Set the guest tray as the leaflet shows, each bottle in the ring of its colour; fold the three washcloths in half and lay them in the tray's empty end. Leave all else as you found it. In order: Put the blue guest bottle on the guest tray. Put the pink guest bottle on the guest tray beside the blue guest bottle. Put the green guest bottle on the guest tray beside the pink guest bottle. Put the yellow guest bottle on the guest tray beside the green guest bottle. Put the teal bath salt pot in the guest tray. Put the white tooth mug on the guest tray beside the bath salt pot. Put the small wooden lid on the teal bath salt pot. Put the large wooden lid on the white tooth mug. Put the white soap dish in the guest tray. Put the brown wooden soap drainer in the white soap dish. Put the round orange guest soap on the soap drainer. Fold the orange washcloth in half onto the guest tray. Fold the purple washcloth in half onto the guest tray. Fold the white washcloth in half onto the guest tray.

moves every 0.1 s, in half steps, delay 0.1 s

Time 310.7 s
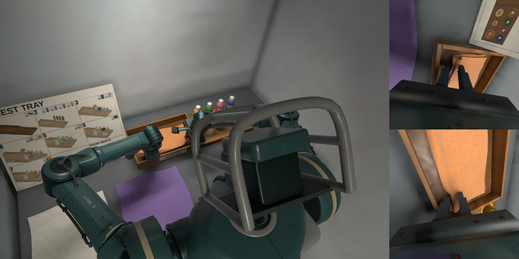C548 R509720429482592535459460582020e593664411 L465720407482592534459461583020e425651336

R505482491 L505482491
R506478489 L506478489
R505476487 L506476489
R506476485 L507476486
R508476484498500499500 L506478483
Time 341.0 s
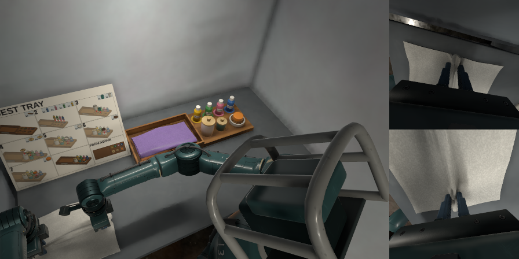C548 R438726336499600500454499589015e506668366 L396726313500600499454501589018e437655253

L499508498500498500495
R500508503500500500497
L499510498499500498497
R500508503502500499497
L499508498500500500497
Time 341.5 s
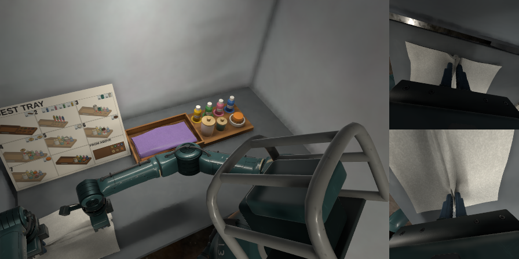C548 R438726336499600500454499589008e506668367 L396726313500600499454501589011e437655253

hold
hold
hold
L497508500499500498497
R500506503
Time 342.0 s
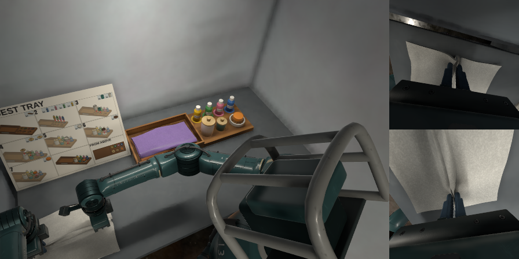C548 R438726336499600500454499589006e506668366 L396726313500600500454500589009e437655253

hold
R500508503
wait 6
R500510503
hold
R500508503 L497506500
hold
hold
R500498503 L497496500
R500486503 L497484500
R500472503 L498468501
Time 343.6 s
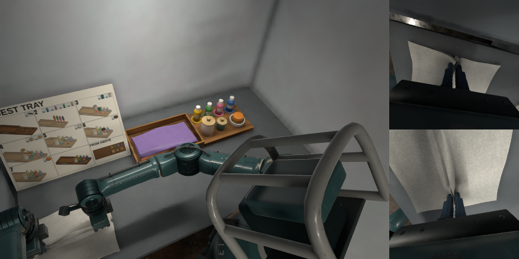C548 R438725336499600500454499589006e506668366 L396725313501600499454501589008e437654253

R501460502 L500456500
R502454499500502500500 L499448498498500501497
R500452500 L498448501498500501505
R500452500 L500446500
R501452502 L500446500
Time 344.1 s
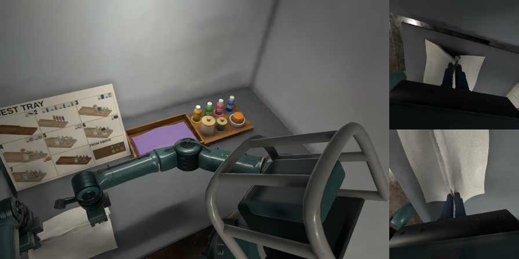C548 R437714336499600500455499589006e506663368 L396713313500600499454501589008e436649252

R500452500 L500446500
R500450500 L500448500
R502452499 L503448500
R503452500 L508450501500498500500
R508454504 L521456503500496500500
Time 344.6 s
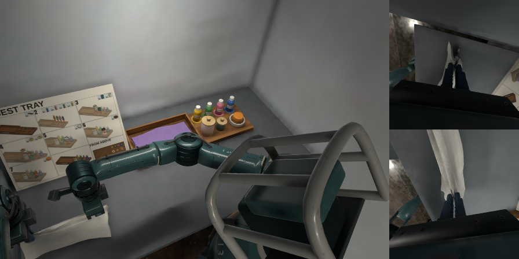C548 R438701336499600500455499589006e505657368 L396699313500600499454501589008e437643251

R515456509 L534464506500492500500
R524466514500494500500e511482529 L545476507500490500500
R532476520499488498500 L549486509500488500500
R538484523499486498500 L552492509500488500500
R540488524500486500500e525490546 L552492509499488498500
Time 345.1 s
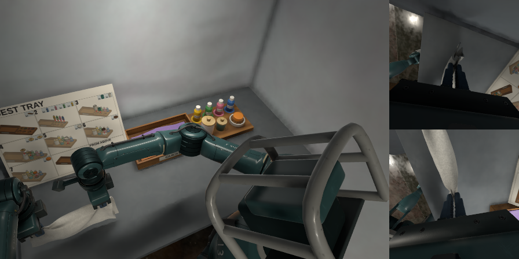C548 R443692340500600500450500587006e507653374 L406692315499600499447500585008e437639247

R542490522502488499500e527482545 L552490509499488498500
R543488524502488499500e527482542 L552490509500488500500
R543490524499488498500e530486543 L552490509500488500500
R542490525499486498500e532480541 L552490509500488500500e500494500
R542492525499486498500e532484539 L552492509500488500500e503488500
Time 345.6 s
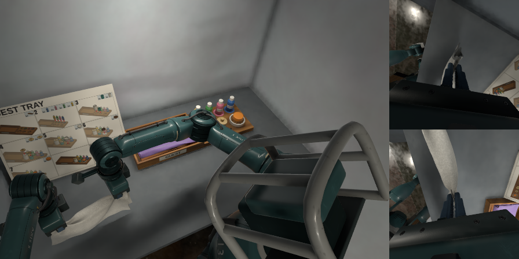C548 R454689346499600500441500581006e514649386 L420689318499600499438500579008e437636245

R540490524500488500500 L552492509502488499500
R542488522500488500500 L552488509500488497500
R542488522500486500500e535484533 L552490509499488498500
R540490524500486500500e538476533 L552492509500488500500
R540488524500488500500e534484529 L553490508500488500500
